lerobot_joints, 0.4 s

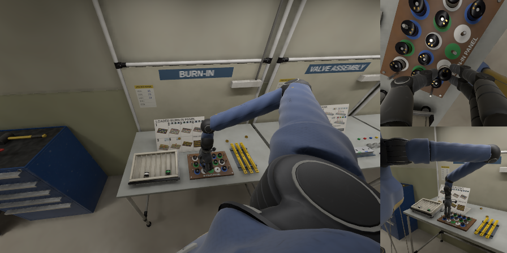R joints 87 71 -122 123 -61 -18 -37, 484 -449 73, -2 0 -100, -99 10 2, 24, tips 0 -24 176, 15 22 178, -15 22 178. Torso joints 923. Base. Camera 124 -60 889, 62 -45 -64, -59 -81 0
{"j1.pos": 87.5, "j2.pos": 71.5, "j3.pos": -121.9, "j4.pos": 123.3, "j5.pos": -61.3, "j6.pos": -18.2, "j7.pos": -36.9, "grip.pos": 15, "thumb_x.pos": 0.0, "thumb_y.pos": -23.6, "thumb_z.pos": 176.0, "index_x.pos": 15.2, "index_y.pos": 22.5, "index_z.pos": 177.6, "middle_x.pos": -15.2, "middle_y.pos": 22.3, "middle_z.pos": 178.2, "t1.pos": 922.8, "forward.pos": 0.0, "left.pos": 0.0, "turn_left.pos": 0.0}

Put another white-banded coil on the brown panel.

{"j1.pos": 86.2, "j2.pos": 70.9, "j3.pos": -122.0, "j4.pos": 122.6, "j5.pos": -60.0, "j6.pos": -19.2, "j7.pos": -37.3, "grip.pos": 6, "thumb_x.pos": 0.0, "thumb_y.pos": -14.9, "thumb_z.pos": 173.0, "index_x.pos": 15.2, "index_y.pos": 16.3, "index_z.pos": 175.7, "middle_x.pos": -15.2, "middle_y.pos": 15.1, "middle_z.pos": 176.1, "t1.pos": 922.8, "forward.pos": 0.0, "left.pos": 0.0, "turn_left.pos": 0.0}
